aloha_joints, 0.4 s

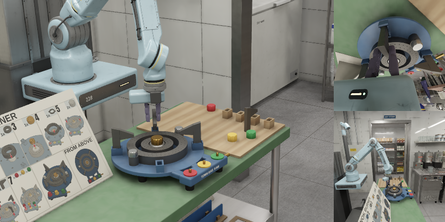R joints -2 43 -16 115 18 29 7, 517 -84 107, 1 -1 -100, 74 68 0, 20. Torso joints 539. Base. Camera 1540 -1277 746, -59 72 -37, 78 62 -4
[-0.031, 0.744, -0.281, 2.006, 0.316, 0.506, 0.117, 0.27, 0.539, 0.000, 0.000, 0.000]

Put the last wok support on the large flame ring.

[-0.110, 0.689, -0.345, 1.974, 0.262, 0.620, 0.179, 0.27, 0.539, 0.000, 0.000, 0.000]
